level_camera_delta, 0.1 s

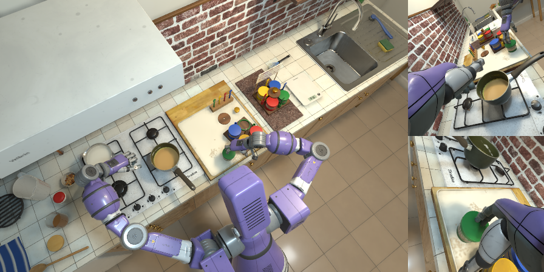R 191 1303 458, 14 99 -3, -96 14 25, 90, tips 15 -4 125, 23 100 125, 6 101 125, -10 40 66. L -346 1112 312, 8 100 5, -66 9 -75, 0, tips 65 -95 80, 23 -80 105, 5 -84 111, -13 -79 106. Base. Camera 1411, 1 92 40, 100 -1 0

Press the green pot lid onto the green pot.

R501502500499500498499t500500500i501499501m500499500r500500499 L500500500t500500500i500499500m500499500r500500500
